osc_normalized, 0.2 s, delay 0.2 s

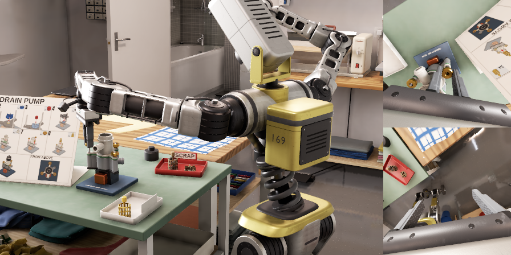R 370 -350 359, 0 0 -100, 0 -100 0, 110. L 561 277 150, 0 0 -100, 96 -29 0, 23. Base. Camera -959 1225 704, 71 -65 -27, -68 -73 0

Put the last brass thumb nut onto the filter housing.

[0.000, 0.000, 0.000, 0.000, 0.000, 0.000, -1.00, 0.000, -0.001, -0.022, 0.000, 0.000, 0.000, 1.00, 0.000, 0.000, 0.000]
